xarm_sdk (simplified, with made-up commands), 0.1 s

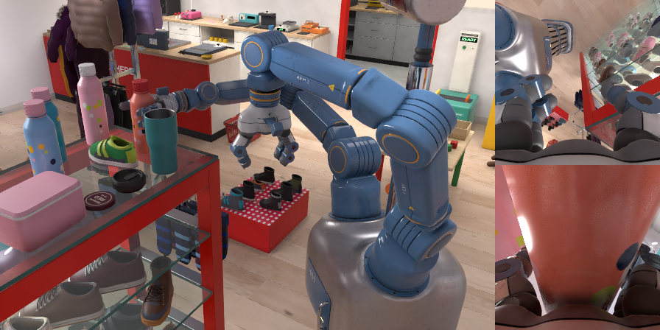R 619 -304 1600, 91 42 0, -42 91 0, 92, tips 0 -58 116, 15 57 117, -16 57 117. L 350 67 1616, 0 0 -100, 99 13 0, 58, tips 0 41 115, 15 -40 117, -16 -39 118. Camera 556 914 2033, -18 -88 -45, -98 20 0
right.set_servo_cartesian([619.0, -304.1, 1600.2, 115.9, 89.7, 140.7])
right.set_gripper_position(685)
right.move_thumb(0.0, -58.1, 115.8)
right.move_index(14.9, 56.7, 117.1)
right.move_middle(-15.5, 56.9, 117.1)
left.set_servo_cartesian([350.1, 67.3, 1616.1, -179.8, 0.1, 97.3])
left.set_gripper_position(428)
left.move_thumb(0.0, 40.9, 115.4)
left.move_index(15.3, -39.7, 117.2)
left.move_middle(-15.8, -39.3, 117.6)

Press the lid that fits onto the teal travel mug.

right.set_servo_cartesian([605.8, -310.8, 1600.2, 115.6, 89.7, 140.4])
right.set_gripper_position(691)
right.move_thumb(0.0, -58.5, 115.9)
right.move_index(14.9, 56.7, 117.2)
right.move_middle(-15.5, 56.8, 117.2)
left.set_servo_cartesian([349.7, 67.2, 1616.2, -179.9, 0.1, 97.3])
left.set_gripper_position(427)
left.move_thumb(0.0, 41.4, 115.3)
left.move_index(14.9, -40.2, 117.1)
left.move_middle(-15.9, -39.6, 117.5)
